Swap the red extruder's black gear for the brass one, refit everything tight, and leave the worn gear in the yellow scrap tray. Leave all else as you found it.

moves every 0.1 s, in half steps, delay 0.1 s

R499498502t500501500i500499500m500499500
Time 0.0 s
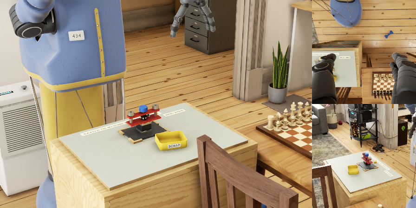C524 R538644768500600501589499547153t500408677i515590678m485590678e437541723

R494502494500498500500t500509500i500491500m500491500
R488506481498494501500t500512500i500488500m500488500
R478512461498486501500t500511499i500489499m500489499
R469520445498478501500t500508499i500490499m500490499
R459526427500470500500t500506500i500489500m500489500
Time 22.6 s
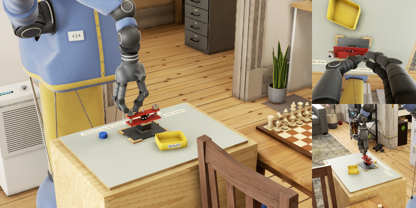C524 R478689673500600500421500439010t500484677i515515678m485516678e381548686

R495502504500400500500t500505498i500499500
R495502504500398500500t500502499m500499500e518476526
R494502502501400502500t500499500i500501500m500501500
R496502501501428502500t500498500i500502500m500503500
Rt500497500i500504500m500504500
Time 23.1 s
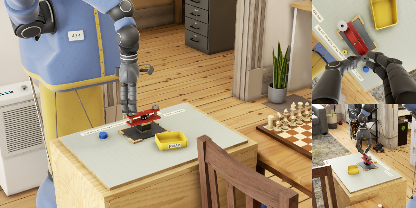C524 R477689673500600500502500400011t500483677i515516678m485516678e385541693

R498500501500494500500t500496500i500504500m500505500
Rt500493499i500507500m500506500
Rt500493499m500503500
Rt500497499i500502500
R503498503500530500500e483534465
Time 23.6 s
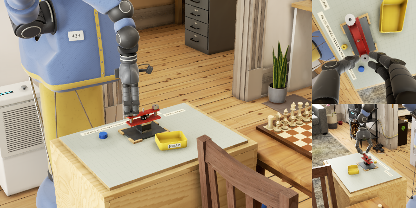C524 R476690673500600500515500401026t500475677i515523678m485523678e385540694

R503498503500570500500t500502500
R501500502500594500500
R503498503500600500500
R506498505498600501500
R505496503498600501500
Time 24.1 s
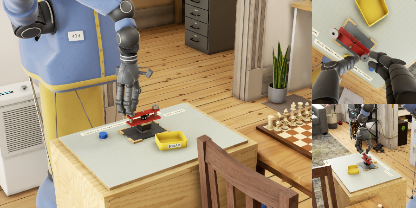C524 R477690673500600500464501407025t500475676i515523678m485523678e381548685

R502498501500602500500e490532474
R502498499500600500500
R502498499498600501500
R502498501498600501500e492530475
R502498501498602499500
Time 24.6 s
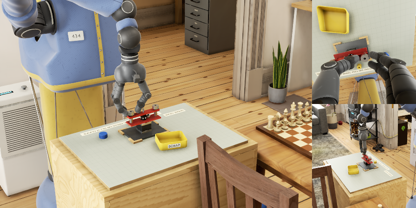C524 R477690673500600500402500482025t500476676i515523678m485523678e378556679

R501498502498602499500e492530480
R498498501500600500500
R500498500500600500500e492528481
R500498500500600500500
R499498502498600501500
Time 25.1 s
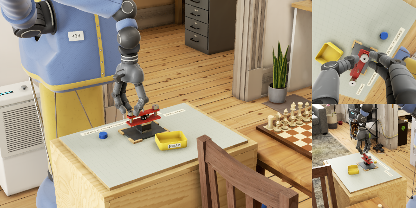C524 R477690672500600500427500569025t500476676i515523678m485523678e375563674

R499498502498598501500e495528483
R499498502500594500500e497514490
R499498502500590500500e498508494
R499498502500592500500
R499498504498596501500e494522487
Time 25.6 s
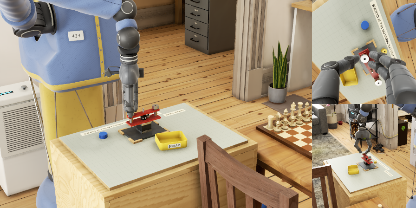C524 R477690672500600500507500600025t500476676i515523678m485523678e374567671

R499498502498596501500
R499496504500596500500e494524487
R499498504500596500500
R499498504498596501500e494524487
R500498506498596501500
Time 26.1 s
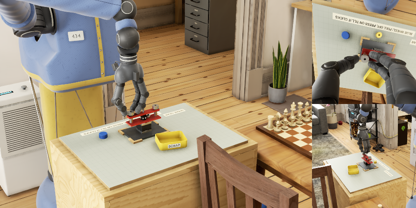C524 R476690672500600500582500557025t500476676i515523678m485523678e372573668

R500498506499596498500e494524487
R501498504499596498500
R501496504500596500500t500505500i500496500m500496500
R502498506500596500500e501522491
R502498506498590501500t500505500i500496500
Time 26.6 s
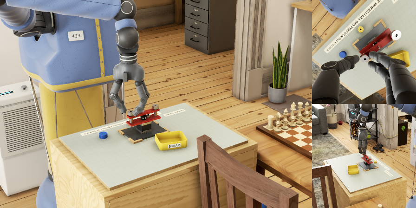C524 R476690673500600500596500472023t500477676i515522678m485522678e371579664

R502496506498558501500t500505500i500496500m500496500
R501498504500522500500t500505500i500496500m500501500
Rt500505500i500496500
Rt500501500i500501500m500499500
R501498502500492500500t500503498i500498499m500496499
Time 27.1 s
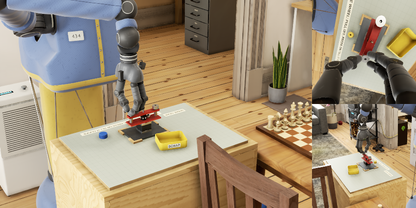C524 R476690673500600500575500434013t500483677i515518678m485519678e371581664

R500498500500460500500t500506497i500496498m500494498
R500498500500424500500i500495498e500486506
R500498500500406500500
R500498500500404500500t500507497i500495498m500496499e502482508
R502498499500404500500
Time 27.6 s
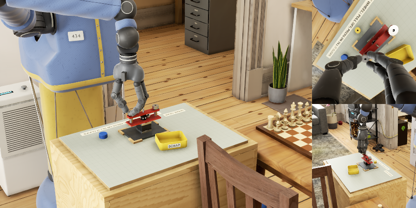C524 R476690673500600500597500475011t500484676i515517677m485518677e371579665

R502498501500404500500i500496499e505482509
R502498501500402500500
R502498501500402500500e505482511
R504498501501404502500
R503498503501404502500e508480512
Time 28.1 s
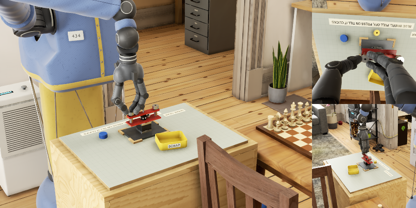C524 R476690672500600500580500559011t500483676i515516677m485517677e372573668

R503498503500402500500
R503498503500402500500e505480511
R504498505500402500500
R504498505500400500500e508480512
R504498505500398500500
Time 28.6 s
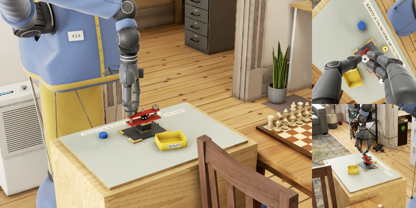C524 R476690672500600500513500599011t500483676i515516677m485517677e374567671

R504498505501398502500e511478515
R502500508502398501500
R502500508502400501500e509476516
R502498508500400500500e510474518
R500498508500398500500e510476518
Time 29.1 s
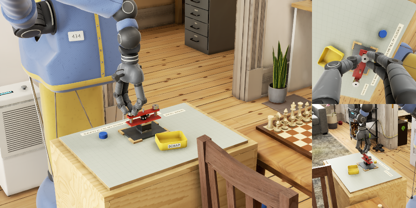C524 R477690672500600500422500562011t500483676i515516677m485516677e376560676

R498500507500398500500e509478516
R498500507501400502500
R498500507501400502500
R498500507502400501500e510478520
R497500505502398499500
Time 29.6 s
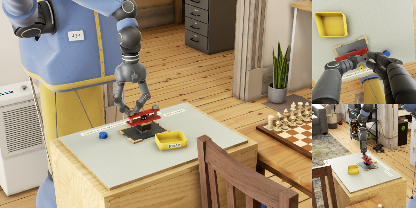C524 R478690673500600500403500474011t500483676i515516677m485516677e379553681

R495500506500398500500
R495498506500400500500e516474524
R495500504501400502500t500506498m500499500
R495500504501400502500t500502499i500499499
R494500502501400502500t500499500i500501500m500501500
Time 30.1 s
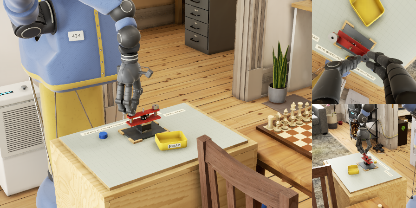C524 R477690673500600500455500411011t500483676i515516677m485516677e383545688

R496500501500424500500t500498500i500502500m500502500e512484519
R499500502500466500500t500497500i500503500m500504500
R499498502500492500500t500496500i500504500m500505500
hold
Rm500501500
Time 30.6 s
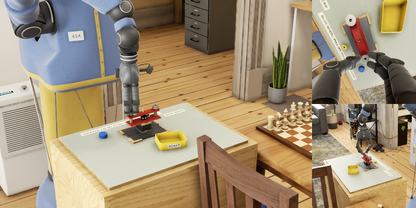C524 R476690673500600500515500401018t500480676i515520677m485520677e385541693

R503498503500526500500t500498500e486530467
R503498503500566500500i500501500m500501500e476548449
R502500501500592500500t500498500i500501501m500501501
R502498501498600501500
R503498503498602501500m500501501
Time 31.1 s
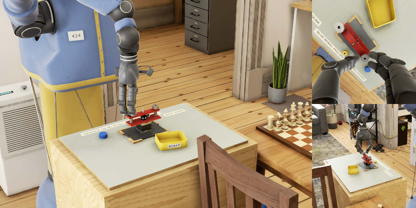C524 R477690673500600501475501403023t500476676i515522678m485522677e381548685

R503498503500602500500e492532473
R502498501500600500500
R502498499498600501500
R502498499498600501500e493532477
R502498501498600501500
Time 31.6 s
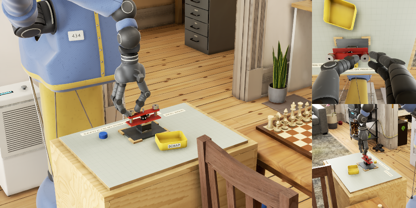C524 R477690673500600500407500463025t500476676i515523678m485523678e378556679

R501498502498602501500e492530480
R500498500499602498500
R500498500499600498500e490530480
R500498500498600501500
R501498502498600501500
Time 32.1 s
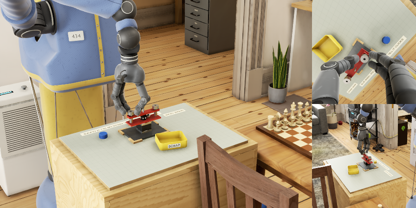C524 R477690672500600500410500544025t500476676i515523678m485523678e375563674

R499500502500600500500e494530481
R498498501500598500500e495514491
R499498502500594500500e499508496
R499496504498592501500
R499496504498592501500e496522487
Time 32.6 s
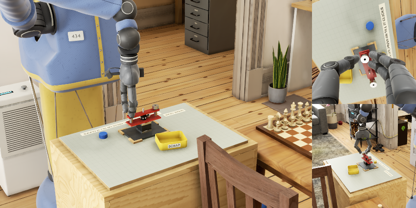C524 R477690672500600500481500598025t500476676i515523678m485523678e374567671

R499498502500594500500
R499498502499596498500e493526485
R499500502500596500500
R499498504500596500500
R499498504498596501500e498524488
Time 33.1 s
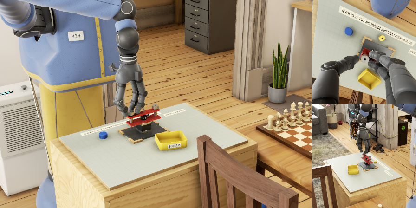C524 R476690672500600500569500572025t500476676i515523678m485523678e372573667

R500498506498596501500
R502496506498596501500e499520490
R502498506500596500500
R502498506500596500500t500504500i500494500m500495500e496522489
R501500504499596498500
